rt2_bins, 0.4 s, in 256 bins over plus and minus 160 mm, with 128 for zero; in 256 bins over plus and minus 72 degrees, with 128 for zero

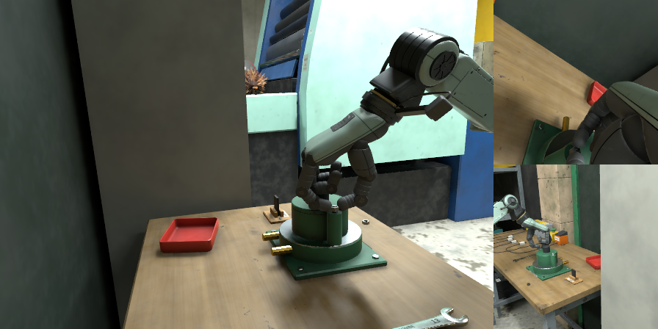R 689 153 916, -3 -10 -99, 96 -27 0, 0, tips 22 41 129, 25 68 130, 8 52 87, -13 49 77. Camera 896 643 1110, -14 -97 -21, -99 15 -5

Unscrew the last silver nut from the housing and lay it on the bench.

0 129 129 128 128 128 181 255 127 127 128 128 130 129 128 128 125 128 128 125
